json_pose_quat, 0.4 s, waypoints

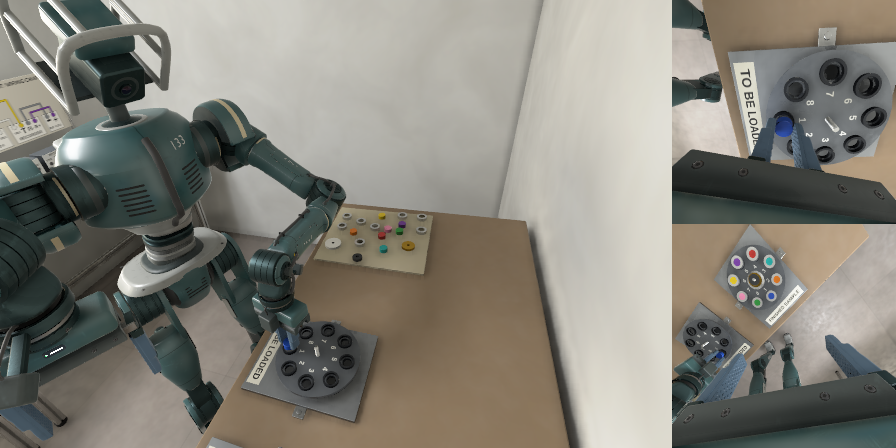R 476 -272 1165, 0 0 -100, -18 -98 0, 110. L 433 20 924, 0 0 -100, 99 12 0, 24. Base. Camera 866 -233 1542, -58 59 -56, 75 66 -9
{"right": {"position": [0.476, -0.272, 1.165], "rotation": [0.002, -0.996, 0.088, 0.000], "gripper": 0.110}, "left": {"position": [0.433, 0.020, 0.924], "rotation": [0.002, -0.664, -0.747, 0.002], "gripper": 0.024}, "base": [0.000, 0.000, 0.000]}

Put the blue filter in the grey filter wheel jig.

{"left": {"position": [0.433, 0.019, 0.914], "gripper": 0.018}}
